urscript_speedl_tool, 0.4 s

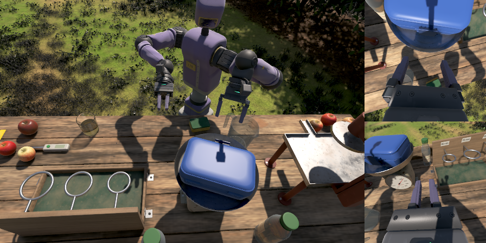R -40 498 493, 0 27 -96, -100 0 0, 16. L 183 460 425, -17 82 -55, -96 -1 28, 68. Camera 765, 5 76 65, 100 -6 0

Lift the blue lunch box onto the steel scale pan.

speedl(in_tool([-0.001, 0.001, 0.000, 0.00, 0.00, 0.00]), a=5) # right
rq_move(196) # right
speedl(in_tool([0.000, 0.001, -0.003, 0.00, 0.00, 0.00]), a=5) # left
rq_move(0) # left
